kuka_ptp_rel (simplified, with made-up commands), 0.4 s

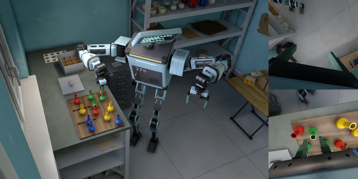R joints 113 68 -90 132 90 -90 104, 368 -287 128, 0 -1 -100, 64 77 0, 40. L joints 21 111 12 112 113 -90 25, 378 456 262, 0 0 -100, 0 100 0, 110. Torso joints 439. Base. Camera 1674 485 1376, -72 -27 -64, -38 93 3

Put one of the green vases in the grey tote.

R: PTP_REL {A1 -1.21, A2 -0.09, A3 -0.58, A4 0.18, A5 -1.48, A6 0.96, A7 0.29}
